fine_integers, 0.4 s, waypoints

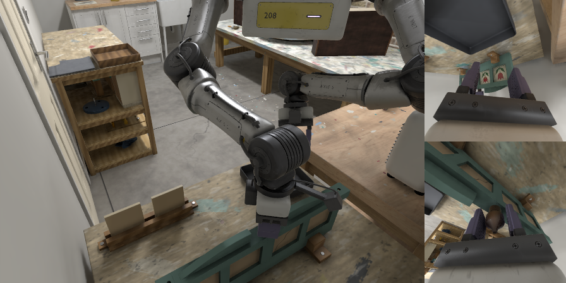R 618 -8 1004, 0 0 -100, 100 8 0, 40. L 295 54 972, 55 14 -82, 5 98 20, 56. Base. Camera 970 -24 1443, -79 -21 -58, -24 97 -2
61812,-750,100397,-21327,-23035,28,4023,29481,5364,97161,1403,25460,2367,5600,0,0,0

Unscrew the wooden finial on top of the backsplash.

61801,-697,100307,-27477,-15168,17,23,29500,5405,97180,1403,25462,2371,5600,-42,-42,3
